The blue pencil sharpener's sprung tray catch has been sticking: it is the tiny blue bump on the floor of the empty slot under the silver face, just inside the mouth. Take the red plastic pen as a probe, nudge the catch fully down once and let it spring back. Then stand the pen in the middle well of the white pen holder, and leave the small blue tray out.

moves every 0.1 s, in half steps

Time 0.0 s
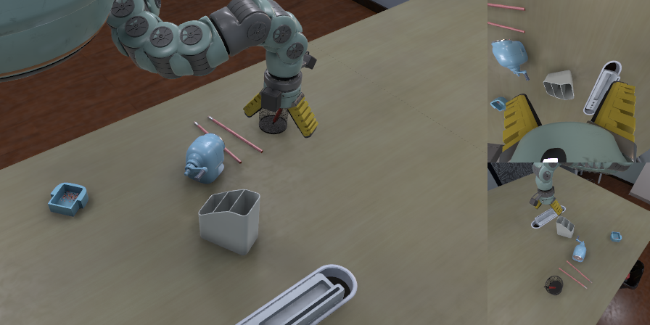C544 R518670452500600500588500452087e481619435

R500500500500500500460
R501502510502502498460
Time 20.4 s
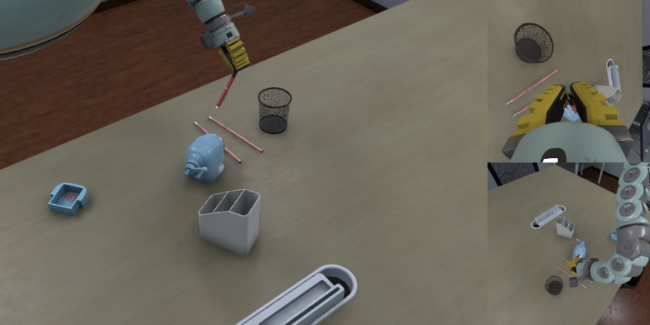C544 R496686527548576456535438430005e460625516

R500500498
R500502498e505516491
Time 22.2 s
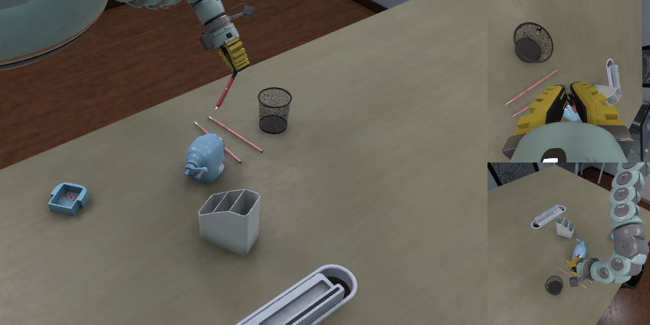C544 R496686527548576456535438430005e462628514

Re443542500
R498500498500500502500e442542502
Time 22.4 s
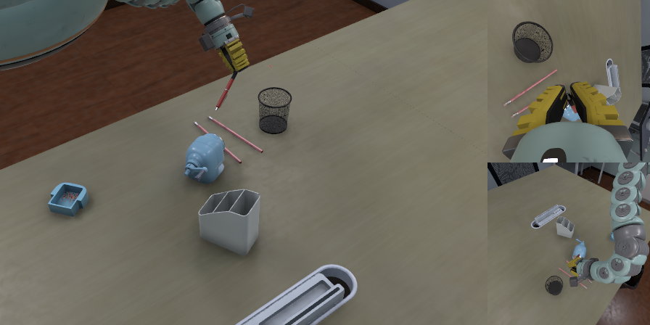C544 R496687526548576456535437430005e461627515

R498500498e444540502
Re440538505
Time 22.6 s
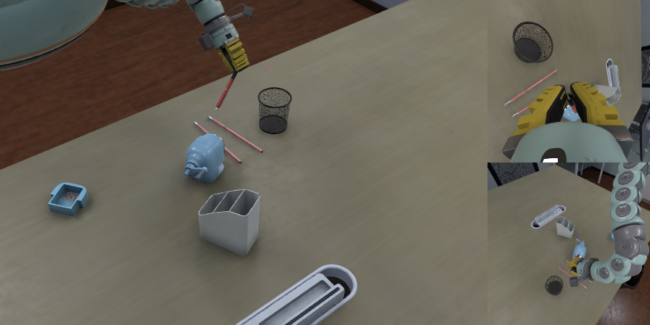C544 R496687526548576456535437430005e461627515

hold
Re444530504
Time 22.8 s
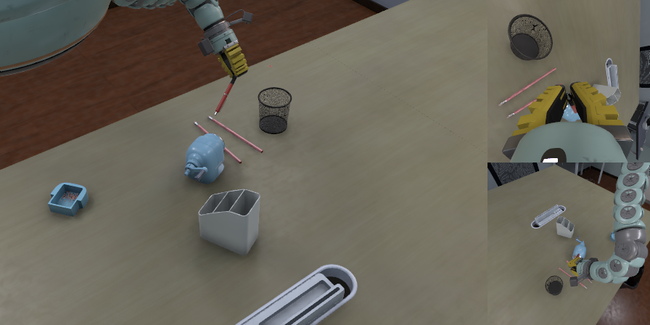C544 R495690524547575454536436433005e458628516

R502476516
hold
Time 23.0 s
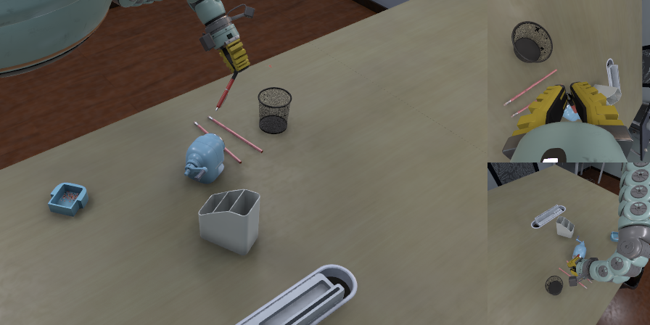C544 R496687526547577456535438430005e456625517

R496504499498500500500
hold
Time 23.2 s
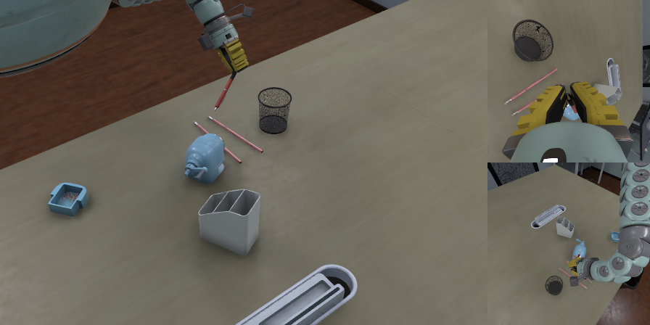C544 R495687526547576456535438430005e457625517

R500502500
Re470522500
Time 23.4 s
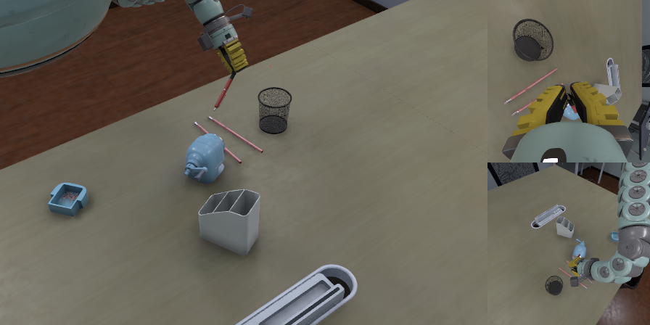C544 R495687526547576455536437431005e457626517

R500500498e472518502
Re509494493
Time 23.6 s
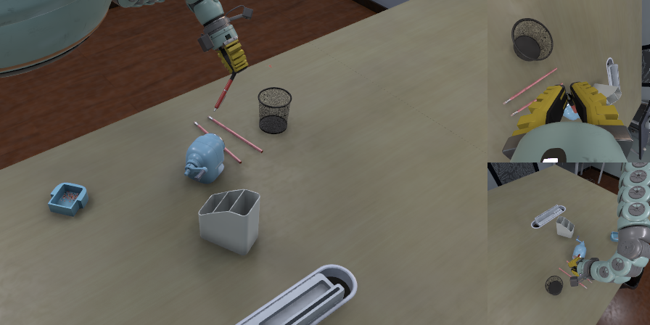C544 R494689524546576454536436432005e457627516

hold
R514468540518498495500e516464498
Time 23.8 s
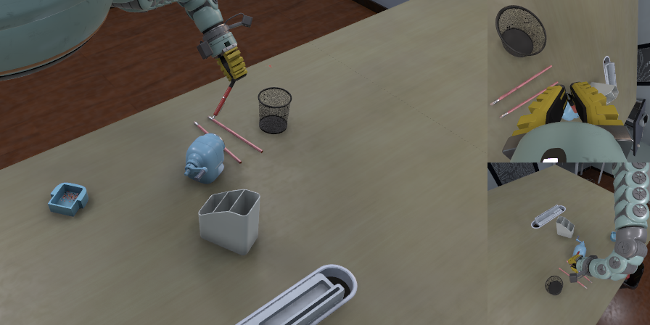C544 R495688523547575453535436432005e458626516

R508498513513496494500e506484489
R515518480513494490500e536494458
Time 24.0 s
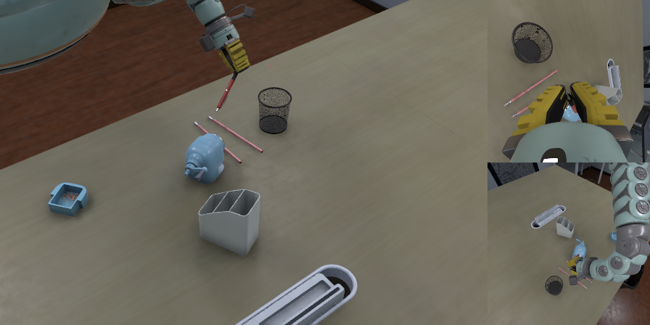C544 R496687525549576457535438429005e459624515

R523518474520492485500e568518423
R532524467530490483500e571556380
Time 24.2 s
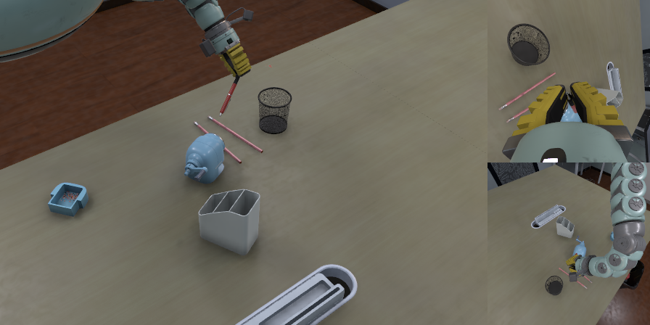C544 R498688522552575459534438430005e462624511

R533528465543488479500e436634356
R536520467560486479500e325596412
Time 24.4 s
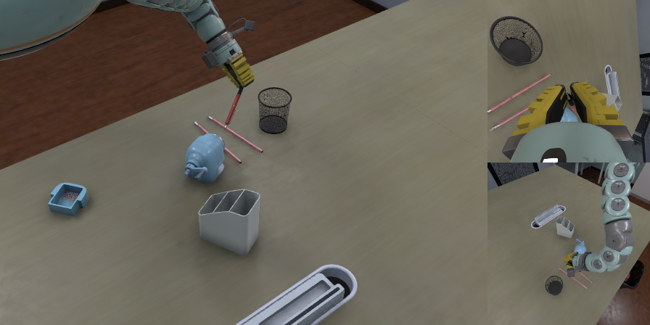C544 R500694514556572459537434435005e466630504

R530498483584490480500e289552442
R525454521612498478500
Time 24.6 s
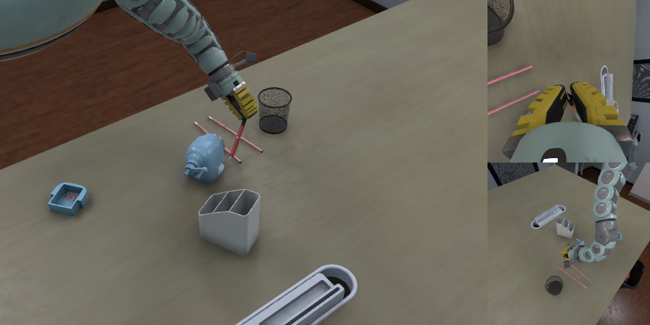C544 R501707498555572457545431443005e465641491

R531404560633508470500
R558358578646524460500
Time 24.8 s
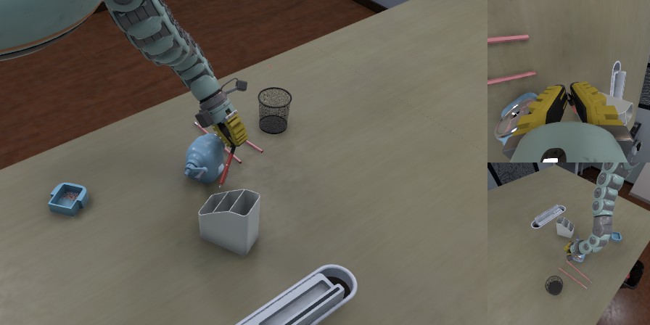C544 R492717489549580465558441444005e459646479

R599318568646540448500
R641308522634560432500
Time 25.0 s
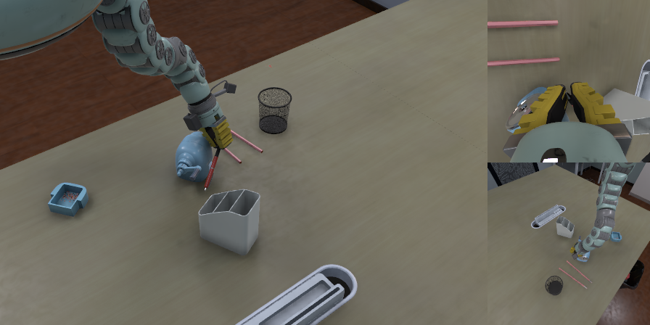C544 R484719494536592484567462436003e450647472

R664290464620574424500
R691280395601580418500e394452453
